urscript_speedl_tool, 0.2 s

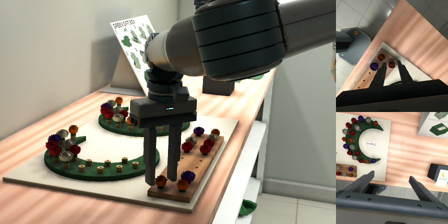R 124 214 1562, 0 100 0, 29 0 96, 128. L 3 407 928, 0 100 0, -87 0 -50, 40. Base. Camera 1317, 1 28 96, 100 -4 0

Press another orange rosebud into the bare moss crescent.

speedl(in_tool([0.000, 0.000, 0.000, 0.00, 0.00, 0.00]), a=5) # right
rq_move(0) # right
speedl(in_tool([-0.001, 0.001, 0.006, 0.00, 0.00, 0.00]), a=5) # left
rq_move(175) # left
set_base([0.000, 0.000, 0.00])
